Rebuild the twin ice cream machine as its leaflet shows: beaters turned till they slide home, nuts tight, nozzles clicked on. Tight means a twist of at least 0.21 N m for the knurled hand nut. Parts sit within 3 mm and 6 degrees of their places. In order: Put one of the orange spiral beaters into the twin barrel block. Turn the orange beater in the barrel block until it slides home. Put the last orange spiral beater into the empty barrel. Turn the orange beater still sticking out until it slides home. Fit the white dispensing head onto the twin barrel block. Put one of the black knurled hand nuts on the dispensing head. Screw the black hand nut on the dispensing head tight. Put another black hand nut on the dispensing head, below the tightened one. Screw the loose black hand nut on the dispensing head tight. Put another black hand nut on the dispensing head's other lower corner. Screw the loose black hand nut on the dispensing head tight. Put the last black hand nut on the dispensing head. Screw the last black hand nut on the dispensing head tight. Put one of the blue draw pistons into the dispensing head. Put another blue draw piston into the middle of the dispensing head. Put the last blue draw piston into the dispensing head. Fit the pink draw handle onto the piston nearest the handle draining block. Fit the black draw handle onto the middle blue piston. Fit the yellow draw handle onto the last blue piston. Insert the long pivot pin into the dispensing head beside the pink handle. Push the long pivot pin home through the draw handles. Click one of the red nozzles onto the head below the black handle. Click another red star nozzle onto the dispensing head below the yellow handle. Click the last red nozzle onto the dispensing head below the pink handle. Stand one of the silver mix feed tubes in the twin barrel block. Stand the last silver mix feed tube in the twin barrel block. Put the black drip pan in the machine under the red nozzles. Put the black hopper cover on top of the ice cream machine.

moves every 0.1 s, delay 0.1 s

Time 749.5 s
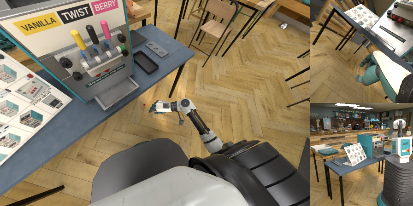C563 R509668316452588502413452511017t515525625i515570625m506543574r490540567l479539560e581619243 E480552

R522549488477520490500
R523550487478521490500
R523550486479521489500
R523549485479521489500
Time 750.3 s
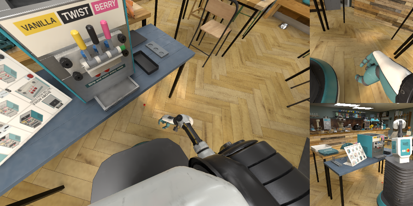C563 R529709303469590469434503575017t515525625i515570625m506543574r490540567l479539560e572623234 E480552

R524546481482524488500
R525545480483524487500
R524543479483524487500
R522537481486521488500
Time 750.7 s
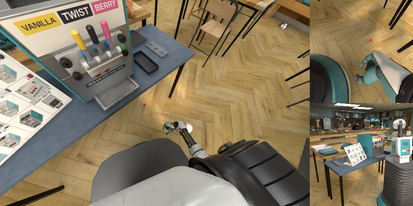C563 R539727295471585457464532588017t515525625i515570625m506543574r490540567l479539560e565625236 E480552

R519531482488519489500
R514521487492514492500
R509513491495509494500
R505506495498505497500
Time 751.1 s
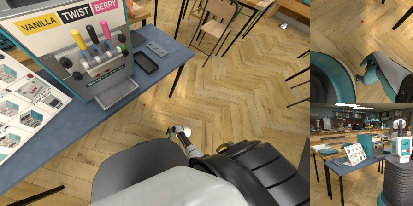C563 R545737289471583452487547588017t515525625i515570625m506543574r490540567l479539560e561626238 E480552

hold
R500499500500500499500
hold
hold
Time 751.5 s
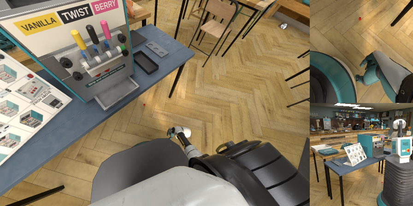C563 R546738289471583451489548587017t515525625i515570625m506543574r490540567l479539560e561627238 E480552

hold
B500498502
B500494508
B500488517
B501481526
